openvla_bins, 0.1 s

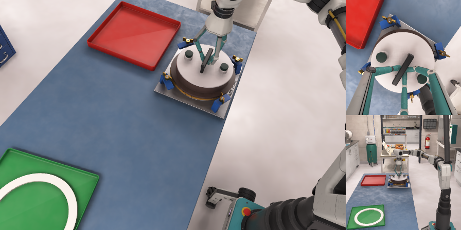R 125 -196 926, -10 51 85, 92 38 -12, 6, tips 0 -13 198, 4 6 197, -4 6 197. Base. Camera 794, 10 -51 -85

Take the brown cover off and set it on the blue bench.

129 124 121 128 128 128 39 128 128 128 128 128 128 128 128 128 128 128 128
